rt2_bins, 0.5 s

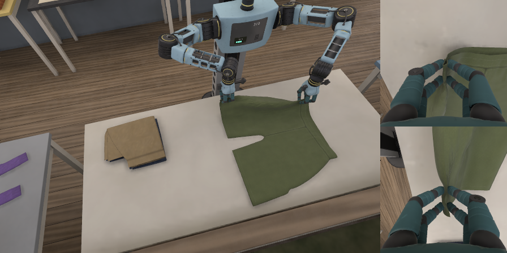R 414 -205 119, 0 0 -100, 100 1 0, 2, tips 18 -5 131, 19 13 131, -19 12 131, -19 -5 131. L 496 205 77, -1 0 -100, 100 1 -1, 1, tips 19 13 130, 19 -5 132, -19 -6 132, -19 11 131. Base. Camera 1107 -498 1041, -53 7 -85, 22 97 -6

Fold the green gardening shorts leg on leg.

0 167 128 169 128 128 128 255 128 128 128 128 128 128 128 128 128 128 128 128 151 128 152 128 128 128 255 128 128 128 128 128 128 128 128 128 128 128 128 128 128 128
